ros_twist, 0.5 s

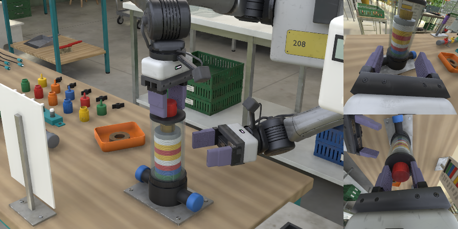R 638 -179 220, 0 0 -100, 98 -21 0, 44. L 575 -123 108, 75 -66 0, -66 -75 0, 74. Base. Camera 1366 242 582, -79 -45 -41, -49 87 0

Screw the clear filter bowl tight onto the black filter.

right_twist: {linear: {x: 0.000, y: 0.000, z: 0.000}, angular: {x: 0.00, y: 0.02, z: 1.92}}
right_gripper: {position: 0.044}
left_twist: {linear: {x: 0.000, y: 0.000, z: 0.000}, angular: {x: 0.00, y: 0.00, z: 0.00}}
left_gripper: {position: 0.074}
cmd_vel: {linear: {x: 0.000, y: 0.000}, angular: {z: 0.000}}
